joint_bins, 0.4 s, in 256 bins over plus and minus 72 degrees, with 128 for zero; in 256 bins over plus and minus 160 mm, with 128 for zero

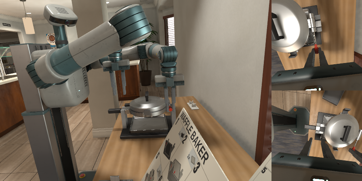R joints 109 23 -87 139 -71 84 27, 344 -64 994, 0 0 -100, 100 -3 0, 40. L joints 96 -2 -94 78 -84 87 168, 594 -135 912, 0 0 -100, 100 -3 0, 16. Torso joints 632. Base. Camera 500 -920 1217, -8 97 -25, 99 6 -9

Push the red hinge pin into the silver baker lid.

128 128 128 128 128 128 128 79 128 130 128 131 128 128 128 0 128 128 128 128
